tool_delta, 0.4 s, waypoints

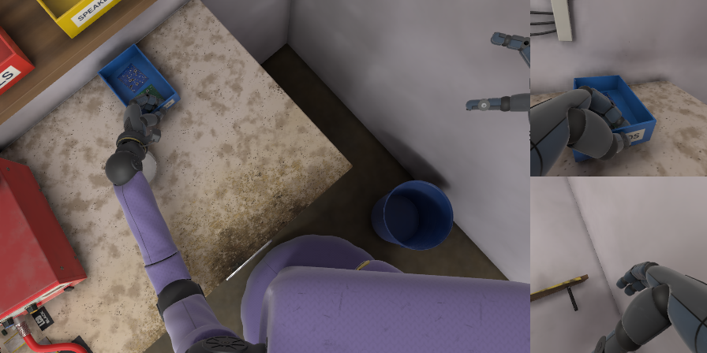R 339 638 251, -89 25 38, 27 -40 88, 83, tips 17 -11 104, 26 92 107, 7 92 107. L -246 971 298, 53 72 44, 65 -1 -76, 0, tips 17 -33 105, 26 -46 106, 7 -46 106. Camera 1003, 0 99 14, 100 0 0

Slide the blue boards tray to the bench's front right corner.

R500500500500500500500 L541644539500500500500t504472485i500519488m500510494
